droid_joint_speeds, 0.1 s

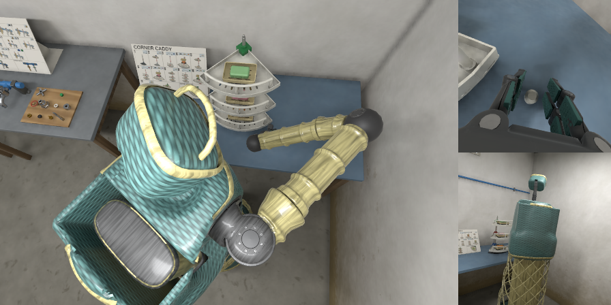R joints 90 9 40 119 27 83 -35, 591 11 38, 70 -10 -71, -14 -99 0, 44. Torso joints 735. Base. Camera 52 -221 1297, 22 27 -94, 66 -75 -6

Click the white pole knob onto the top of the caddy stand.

[0.01, 0.00, 0.01, -0.01, 0.02, 0.00, -0.01, 0.96, 0.000, 0.000, 0.000, 0.00]
